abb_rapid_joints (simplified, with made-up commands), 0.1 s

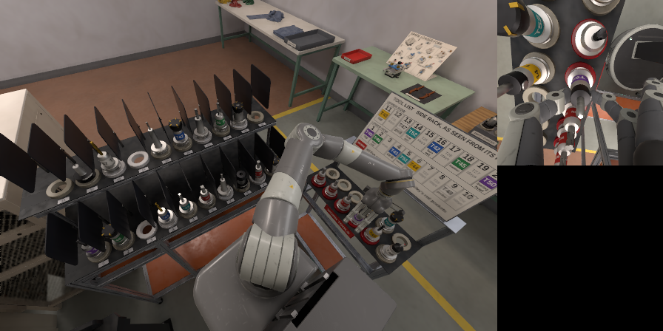R joints 56 89 -71 90 -66 -84 -31, -41 -581 953, 0 0 -100, 2 100 0, 26, tips 0 -25 175, 30 110 169, 0 24 178, -30 110 169. Torso joints 981. Base. Head -40 52. Camera -2 108 1843, 47 -40 -79, -64 -77 0
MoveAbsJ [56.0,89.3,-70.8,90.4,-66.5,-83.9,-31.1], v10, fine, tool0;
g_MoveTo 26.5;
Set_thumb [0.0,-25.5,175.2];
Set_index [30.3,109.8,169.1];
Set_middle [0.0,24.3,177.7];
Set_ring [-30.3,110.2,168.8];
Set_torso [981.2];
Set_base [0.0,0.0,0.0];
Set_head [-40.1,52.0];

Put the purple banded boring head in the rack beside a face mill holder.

MoveAbsJ [55.7,88.9,-71.0,90.9,-66.5,-84.0,-31.2], v20, fine, tool0;
g_MoveTo 12.1;
Set_thumb [0.0,0.0,164.5];
Set_index [30.3,108.9,169.9];
Set_middle [0.0,-15.6,158.7];
Set_ring [-30.3,108.6,169.8];
